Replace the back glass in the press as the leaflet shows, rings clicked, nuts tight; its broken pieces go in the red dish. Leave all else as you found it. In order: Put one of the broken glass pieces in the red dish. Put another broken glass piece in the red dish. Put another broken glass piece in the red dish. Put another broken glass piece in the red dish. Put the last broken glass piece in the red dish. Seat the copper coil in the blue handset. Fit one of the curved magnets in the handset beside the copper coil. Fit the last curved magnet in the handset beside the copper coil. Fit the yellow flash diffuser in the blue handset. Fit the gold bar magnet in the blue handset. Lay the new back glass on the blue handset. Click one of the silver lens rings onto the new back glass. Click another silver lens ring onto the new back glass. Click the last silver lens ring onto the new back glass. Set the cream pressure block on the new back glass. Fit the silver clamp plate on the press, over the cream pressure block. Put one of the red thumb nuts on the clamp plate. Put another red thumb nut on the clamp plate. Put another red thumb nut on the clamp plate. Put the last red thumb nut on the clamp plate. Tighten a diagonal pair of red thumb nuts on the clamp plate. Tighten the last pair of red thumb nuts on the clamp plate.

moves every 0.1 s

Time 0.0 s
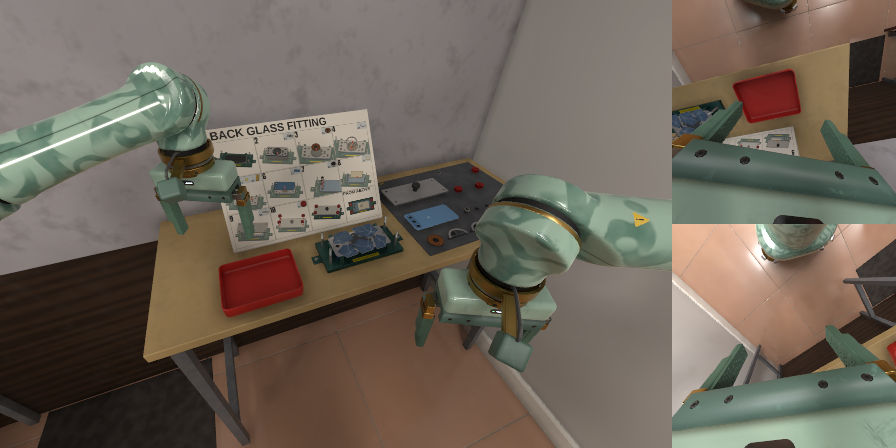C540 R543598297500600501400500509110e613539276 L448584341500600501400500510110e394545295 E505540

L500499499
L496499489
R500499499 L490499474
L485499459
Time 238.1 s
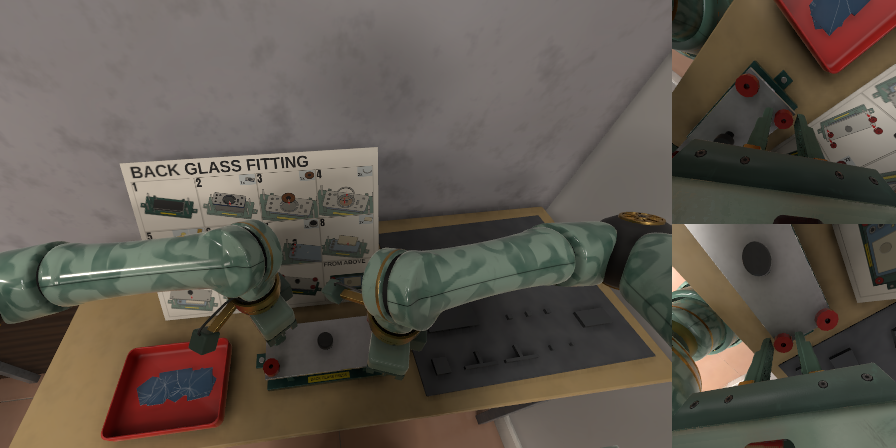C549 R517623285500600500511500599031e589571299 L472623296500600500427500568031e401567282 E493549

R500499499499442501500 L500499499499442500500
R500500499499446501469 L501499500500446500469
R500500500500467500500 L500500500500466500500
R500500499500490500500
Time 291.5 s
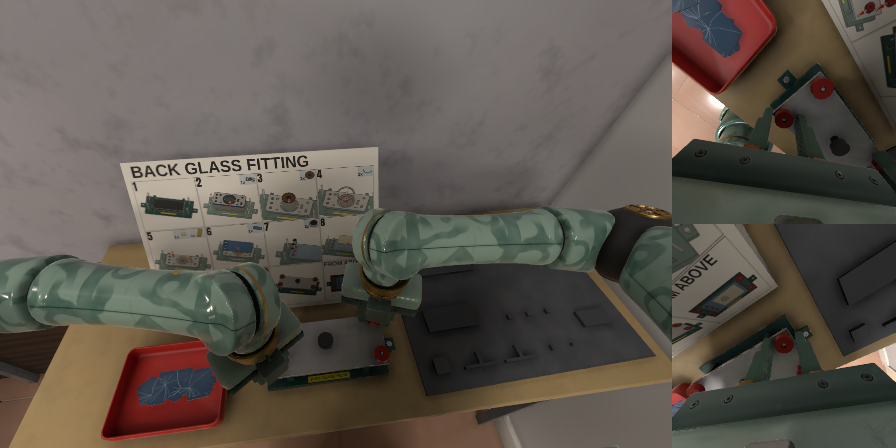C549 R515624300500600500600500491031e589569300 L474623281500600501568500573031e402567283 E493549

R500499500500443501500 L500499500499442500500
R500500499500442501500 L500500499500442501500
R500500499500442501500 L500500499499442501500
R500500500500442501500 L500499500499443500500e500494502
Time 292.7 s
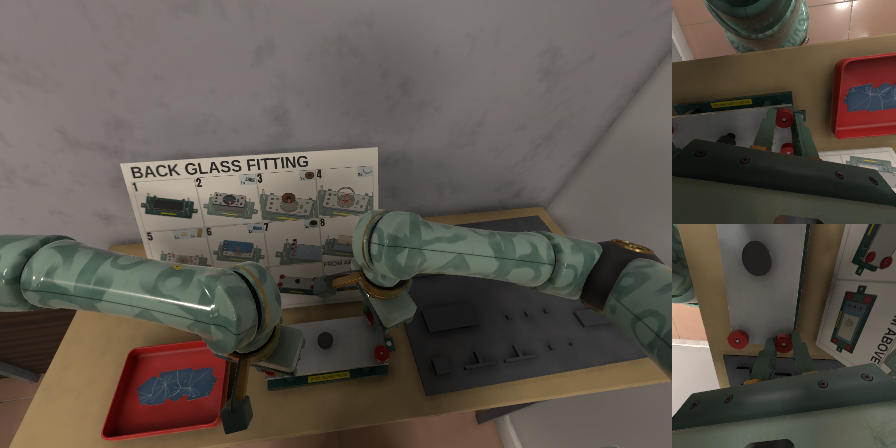C549 R515624300500600500459500591023e588579295 L474623282500600500403500523022e402560286 E493549

R500500500500526500500 L500499499500525500500
R500500500500547499500 L500499499500547500500
R500500500500556499500e501492505 L500499499500557499500e499508497
R500500500500558499500 L500499499500558499500
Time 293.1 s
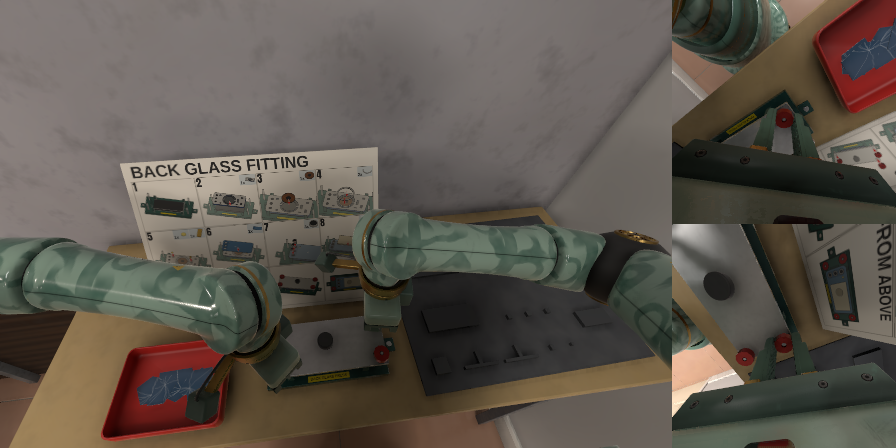C549 R515624300500600499518501598023e588576297 L474623281500600500432500574022e402562285 E493549

R500500500501559499500 L500499499500558499500
R500500500501558499500e500493504 L500499499500559499500e499509496
R500500500500558499500 L500499499500559499500
R500500500500558499500 L500499500500558499500
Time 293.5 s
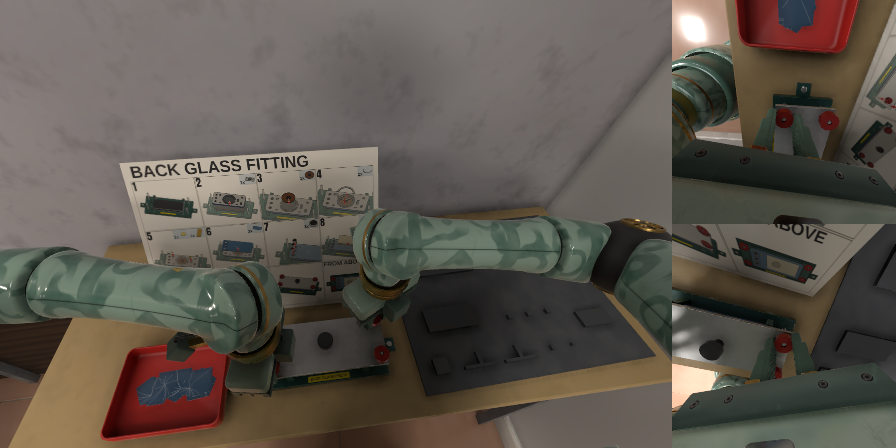C549 R515624300499600499588501547022e589572298 L474623281500600500516500599022e402565284 E493549

R500500500500558499500 L500500500501558499500
R500500500500559499500e499493503 L500500500501558499500e499510494
R500500500500559498500 L500500500500558499500
R500500500500558498500 L500500500500558499500
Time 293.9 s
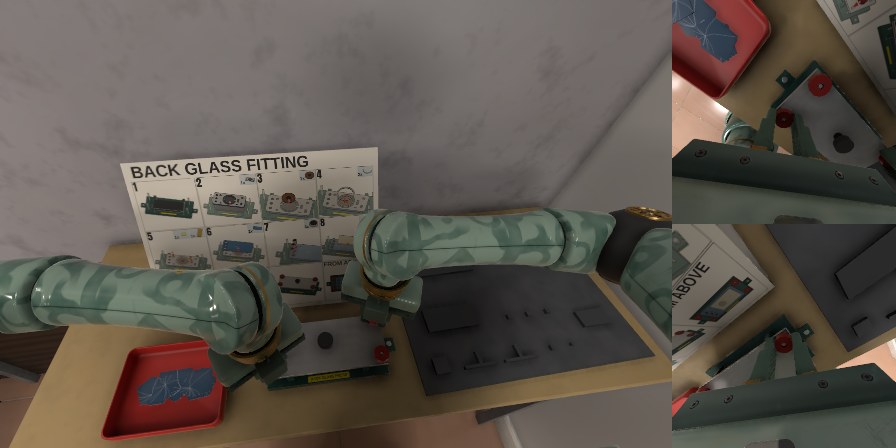C549 R515624300499600500592500461023e589569300 L474623281499600500587501550022e402569282 E493549

R500500500500558499500e499494504 L500500500501559499500e499510495
R500500500500558499500 L500500500500558498500
R500500500500558499500 L500500500500558498500
R500500500500558499500 L500500500500558498500e499511493
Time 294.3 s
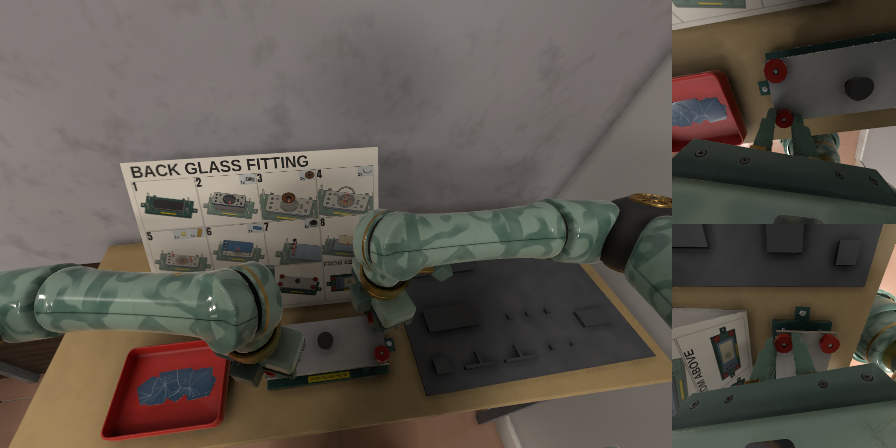C549 R515624300500600500527500404022e589565302 L474623281499600500593500463022e402572280 E493549

R500500500500558499500e499495502 L500500500500558499500
R500500500500558499500 L500500500500558499500
R500500500500558499500 L501500500500557498500
R500500500500558499500 L501500500500558498500e500512492
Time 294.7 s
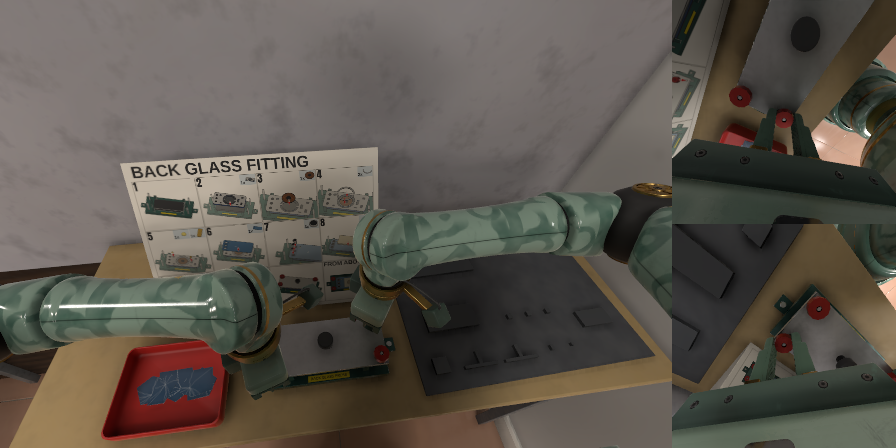C549 R515624300500600500441500419022e589562303 L474623282499600500530500405022e403576278 E493549

R500500500500558499500 L501500500500558499500
R500500500500554499500e499496502 L501500500500554499500
R500500500500533499500 L501500499500533499500
R500500500500511500500 L501500499500511499500
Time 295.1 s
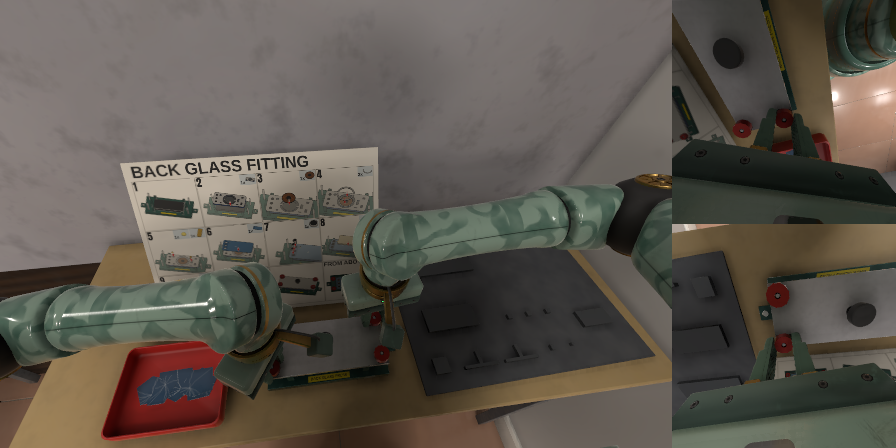C549 R516624300500600499403500476022e588560304 L474623282499600500461500408022e403579276 E493549

L501500499500502499500
hold
R500500500501496500510 L501500499500496499510
R500500500500475500509 L501500499500475500509
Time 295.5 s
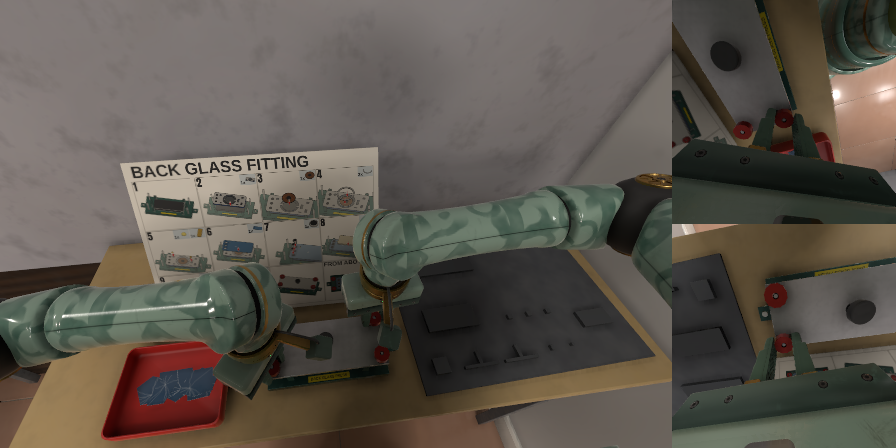C549 R516624300500600500402500478032e588560304 L474623281500600500458500409033e403580276 E493549

R500500500500453500500 L500500500500452500500e498495503
R500499500500444501500 L500499500500443500500
R500499499500442501500 L499499500500443500500
R500500499500442500500 L500499500500443500500e498492504
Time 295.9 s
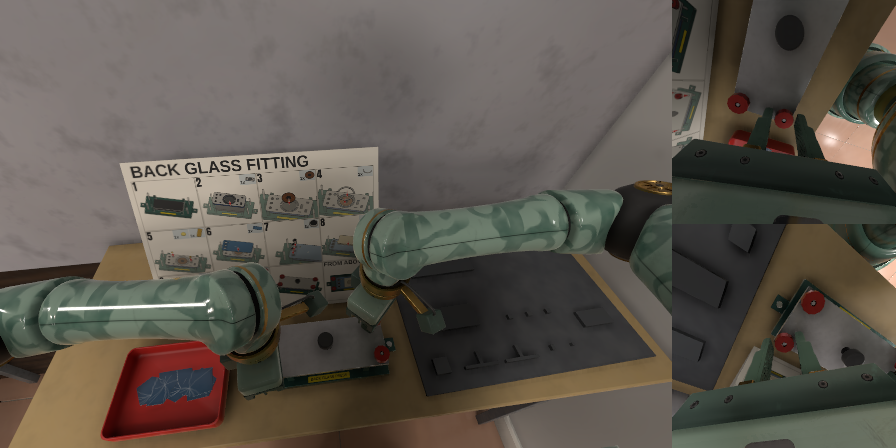C549 R515624300500600500448499415031e589562303 L474623281500600500536500407031e402576278 E493549

R500500500500442500500 L500500500499441501500
R500500499500442500500 L500500499499441501500
R500500499500441501500e501509496 L500499500500442501500e499492504
R500499499500442501500 L500499499500442500500
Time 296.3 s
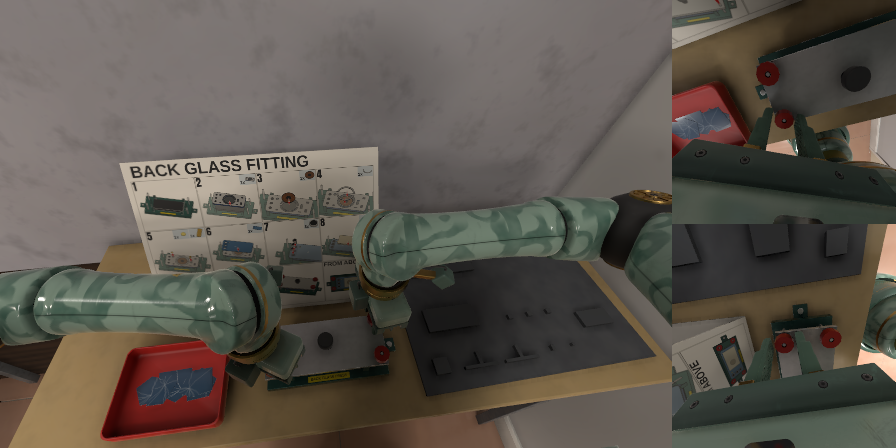C549 R515624300500600500534500406031e589566302 L474623281500600500596500471031e402572280 E493549

R501500500500442500500 L500500499500442500500
R500500500500442500500e500509496 L500500500499443501500
R500500500500442501500 L500499500499442501500
R500500500500442501500 L500499500500441501500e500494503
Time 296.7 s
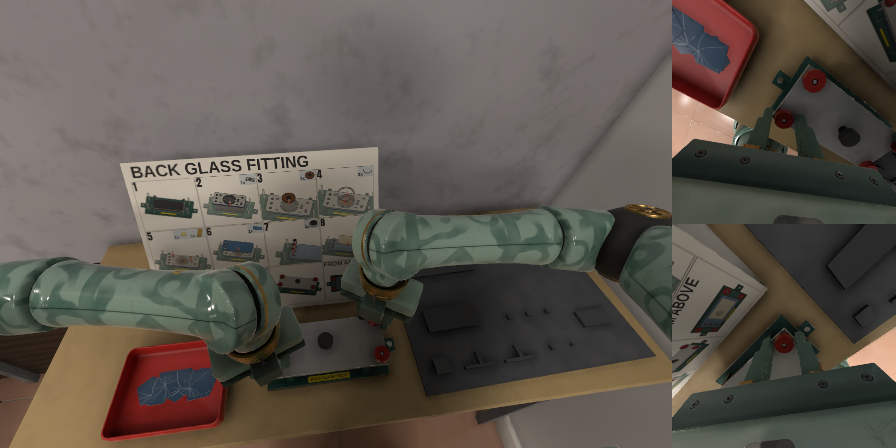C549 R515624300500600499595500468031e589569300 L474623281500600500583500556031e402568282 E493549

R500499499500442500500 L500500499500442501500
R500500499500442500500 L500500499499443500500
R500500500500442501500 L500499500499442500500
R500499500500442501500e500511495 L500499500500442501500e501494503
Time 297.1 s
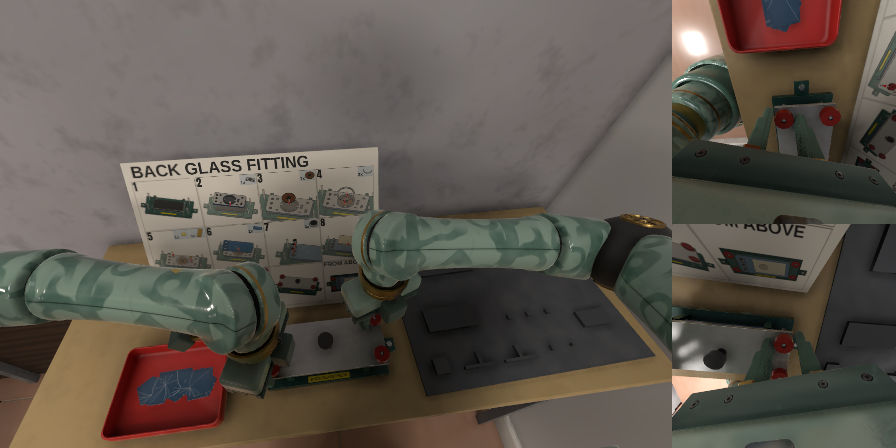C549 R516624300500600500584500554031e589572299 L474623281500600500507500600031e402565283 E493549

R500500499500442501500 L500499500500442501500
R500500499500442501500 L500500499499442500500
R500499500500442500500 L500500500499442500500
R500500499500442500500 L500500500499442501500e502494503
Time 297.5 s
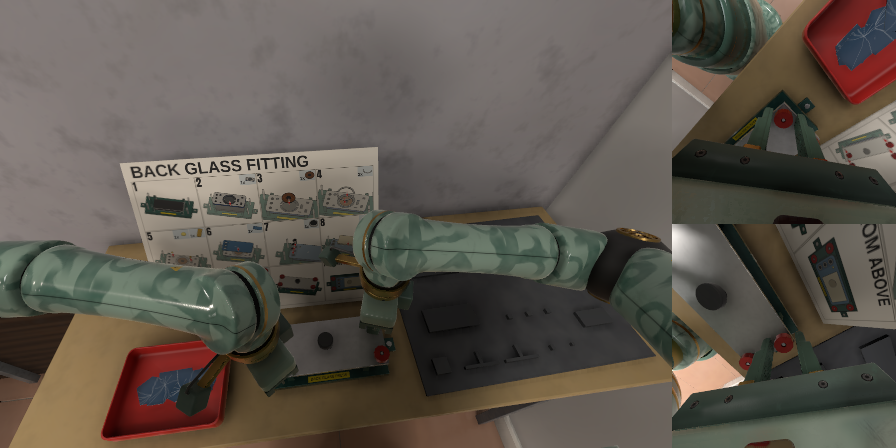C549 R516624300500600500510500599031e588576297 L474623282500600500427500568031e402562285 E493549

R500500500500447501469 L501499499500447501469
R500500500500467500500 L501499499500467500500
R500499499500489500500 L500500499500489500500
hold
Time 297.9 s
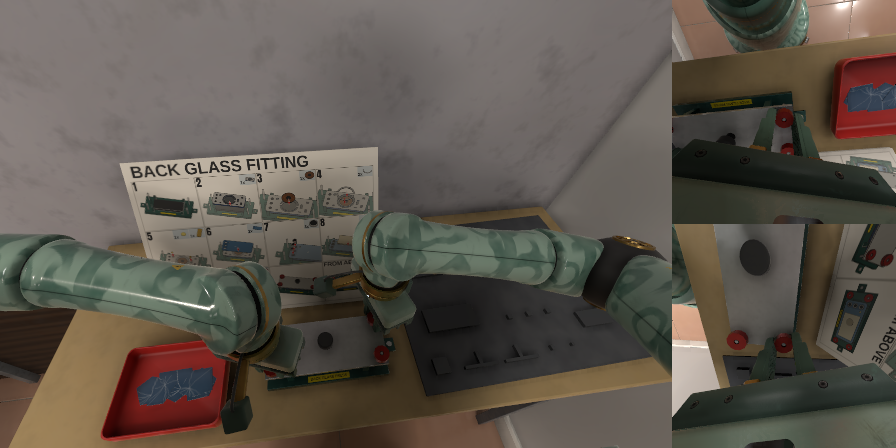C549 R516624300500600500459500591023e588578295 L474623281500600500403500522023e403560286 E493549

R500499499500504500500e499502499 L500500499500505500500
R500499499500525500500e500499501 L500500499500525500500
R500499500500547500500 L500500500500547499500
R500500500500556499500 L500500500500556499500e498509495
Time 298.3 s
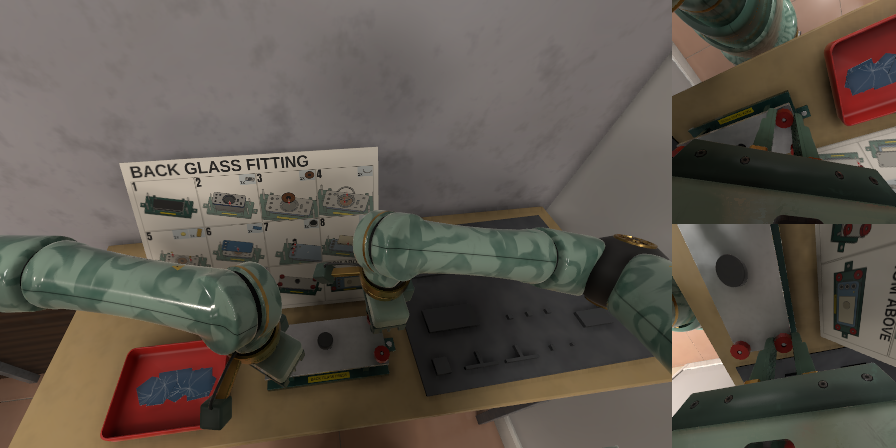C549 R515624300500600500496500600023e588577296 L474623281500600500418500557023e402561285 E493549

R500500500500558499500 L500500500500557499500
R500499500500559499500e500493504 L500500500500558499500
R500499500500559499500 L500500500500559499500
R500499500500558499500 L500500500500559499500e498509495
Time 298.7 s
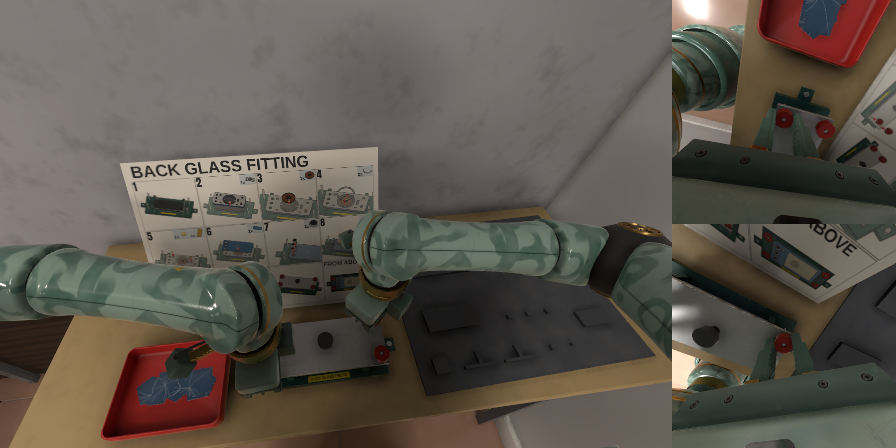C549 R515624300500600500568500573023e588574298 L474623281500600500482500598022e402564284 E493549

R500499500501558499500 L500500500501558499500
R500499500501558499500 L500500500501557499500
R500499500500558499500e500494504 L500500500500558499500e499509496
R500499500500557499500 L500500500500558499500
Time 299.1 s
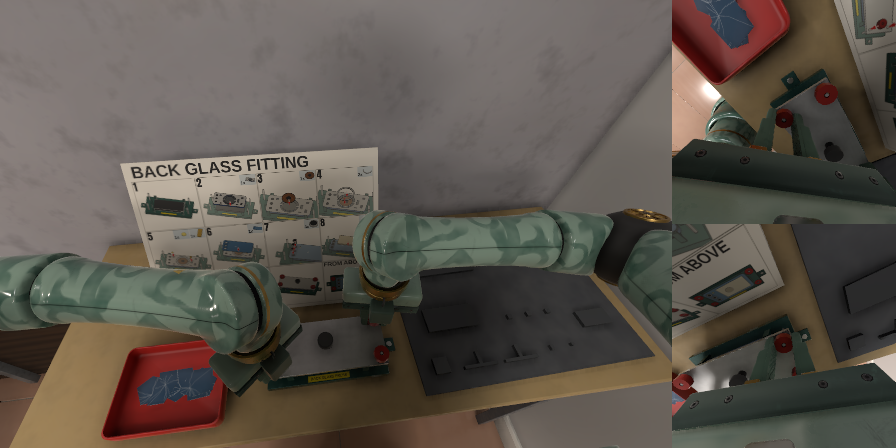C549 R515625300500600500600500493023e589570300 L474623281500600500565500576022e402568282 E493549

R500499500501558499500 L500500500501558499500
R500499500501558499500 L500500500501558499500e499510494
R500499500500558499500 L500500500500557499500
R500499500500558499500e499494503 L500500500500558498500
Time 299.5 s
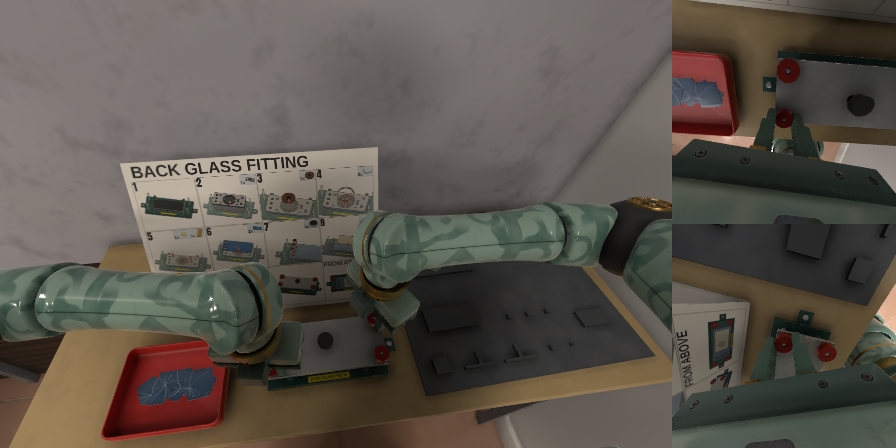C549 R515625300499600500547500412022e589566301 L474623281499600500599501485022e402571281 E493549

R500499500500558499500 L500500500500558498500
R500499500499558499500 L500500500501558499500
R500499500499559499500 L500500500501559499500e500512493
R500499500500558499500 L500500500500558499500
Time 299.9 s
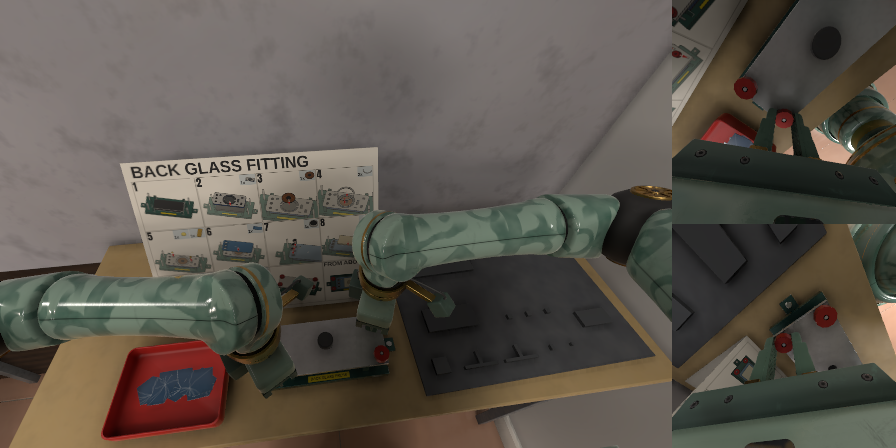C549 R515625300500600500461500408022e588563303 L474623281499600500550500413022e403575279 E493549

R500499500500558499500e500495502 L500500500500558499500
R500499500500558499500 L500500500500557498500
R500499500500554500500 L500500500500553499500
R500499500500533500500 L500500500500533499500e501508496
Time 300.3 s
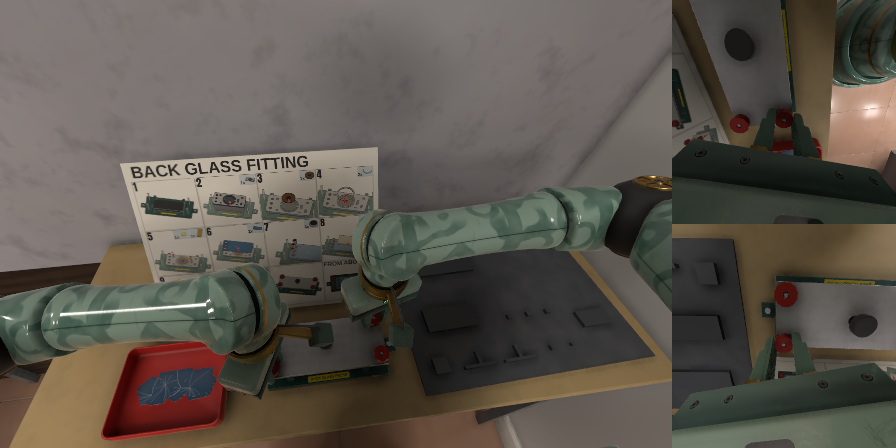C549 R515625300500600500404500471022e588561304 L474623282500600500466500406022e403579276 E493549

R500499500500511500500 L500500500500512500500
L500500500500502500500
hold
R500499500500496500510 L500500500500496500510
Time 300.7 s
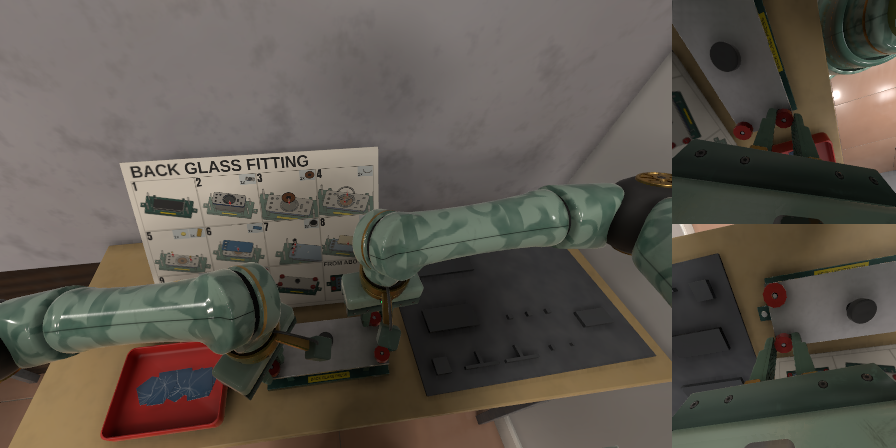C549 R515624300500600499402500481022e588560304 L474623281500600500456500410022e403580276 E493549

R500499500500475500509 L500500500500475500509
R500500499500453500500 L500500499500453500500
R500500499500444501500 L500500499499444501500e499492504
R500500499500443501500 L500499500499443501500
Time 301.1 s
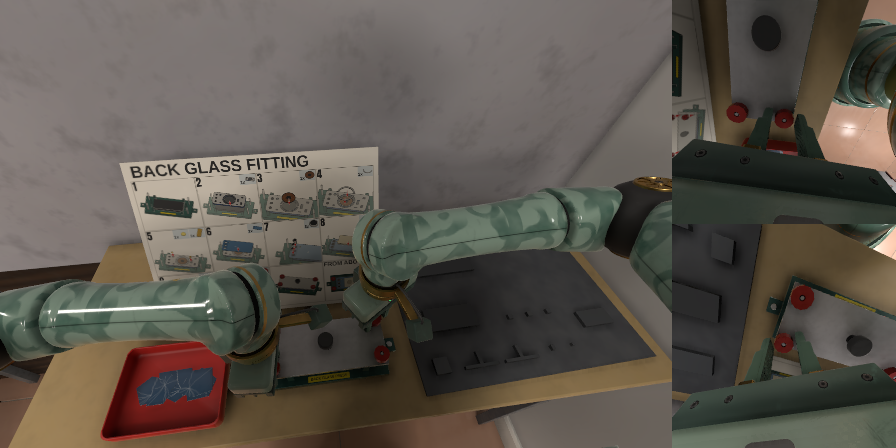C549 R515624300500600500430499429031e588562303 L474623281500600500515500401031e402577277 E493549

R500500500500444500500e500509497 L500499500500444500500
R500500500500443500500 L500500499500443500500
R500500499500443500500 L500500499500443501500
R500499499500443501500 L500499499500443501500e501492505
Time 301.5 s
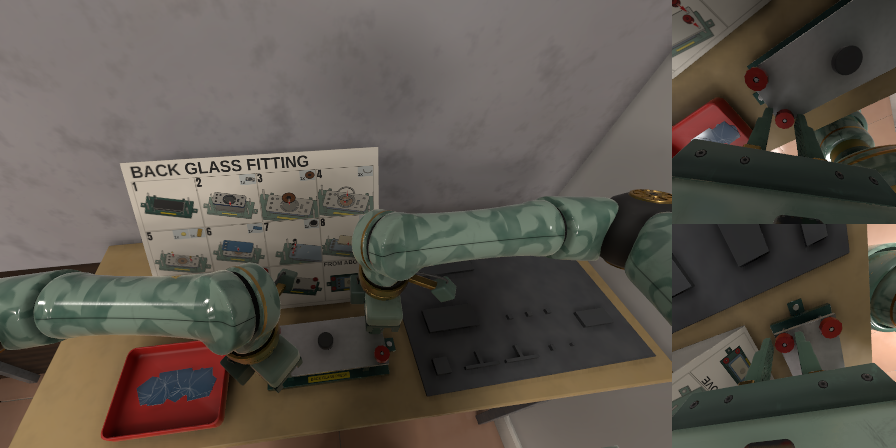C549 R515625300500600500510500400031e589565302 L474623281500600500586500448031e402573280 E493549

R500499499500443501500 L501499500499443500500
R501500500500443500500 L500500500499443500500
R500500500500443500500e500509496 L500500500500444501500e501493504
R500500499500443501500 L500499499500443501500
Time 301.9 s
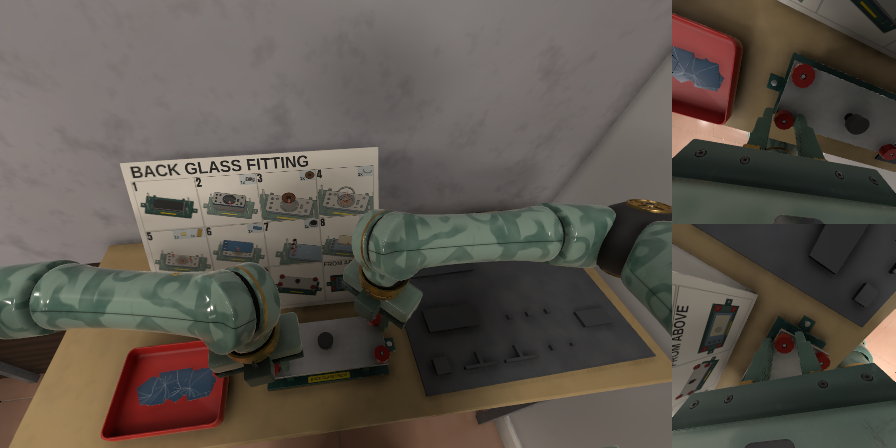C549 R516624300500600500577500436031e589568300 L474623282500600500597500523031e402570281 E493549

R500500499500444501500 L500499499499443501500
R500500500500443500500 L500499500499443501500e500493503
R500500500500443500500 L500500500500444500500
R500500500500443501500 L500500499500444500500
